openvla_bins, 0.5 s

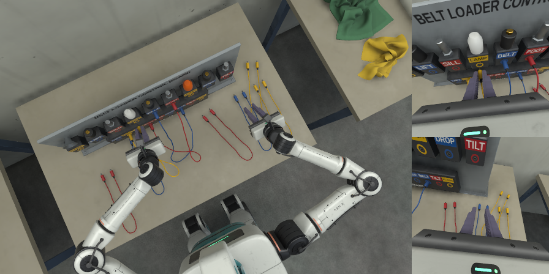R 186 -118 1152, -32 -54 78, 89 -45 6, 25. L -255 -23 1066, -32 -54 78, 89 -45 6, 12. Base. Camera 1284, 0 -12 -99

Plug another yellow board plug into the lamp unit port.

128 128 128 128 128 128 51 120 113 129 128 128 128 0 128 128 128
